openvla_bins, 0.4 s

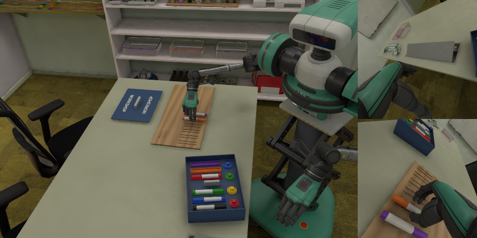R 81 -15 1850, 6 78 63, -21 62 -75, 27, tips 15 26 124, 24 68 125, 7 67 125, -10 40 66, -21 39 59. L 365 290 1118, 5 78 63, 79 -42 46, 96, tips 15 12 123, 21 -106 124, 4 -106 125, -13 -107 122, -28 -104 102. Base. Camera 1196, -6 -77 -63

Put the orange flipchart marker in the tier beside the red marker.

128 134 133 128 128 128 32 128 132 128 128 124 128 128 123 128 128 128 128 128 128 128 128 128 128 128 128 128 255 128 128 128 128 128 128 128 128 128 128 128 128 128 128 128 128 128 128
